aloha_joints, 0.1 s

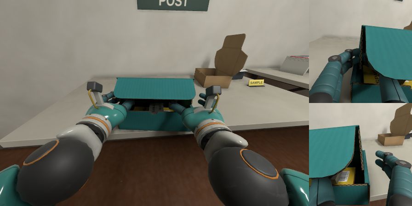R joints 24 29 -53 115 -54 -67 171, 495 -111 903, 100 -2 -5, -2 -100 -3, 73, tips 0 -45 146, 12 44 147, -12 45 147. L joints 16 23 -41 115 -52 -50 162, 506 107 907, 100 -6 -5, -6 -100 4, 0, tips 0 7 145, 12 -8 147, -12 -8 147. Torso joints 480. Base. Head 0 30. Camera 198 0 1060, 87 0 -50, 0 -100 0
[0.281, 0.399, -0.709, 2.000, -0.914, -0.878, 2.830, 0.00, 0.000, 0.007, 0.145, 0.012, -0.008, 0.147, -0.012, -0.008, 0.147, 0.418, 0.514, -0.920, 2.010, -0.936, -1.164, 2.990, 0.58, 0.000, -0.045, 0.146, 0.012, 0.044, 0.147, -0.012, 0.045, 0.147, 0.480, 0.000, 0.000, 0.000, -0.001, 0.525]

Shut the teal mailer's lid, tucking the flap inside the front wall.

[0.282, 0.399, -0.709, 1.997, -0.915, -0.876, 2.832, 0.00, 0.000, -0.003, 0.140, 0.012, 0.000, 0.143, -0.012, 0.002, 0.142, 0.402, 0.502, -0.902, 2.009, -0.941, -1.146, 2.976, 0.58, 0.000, -0.046, 0.146, 0.012, 0.045, 0.147, -0.012, 0.046, 0.147, 0.480, 0.000, 0.000, 0.000, -0.002, 0.525]
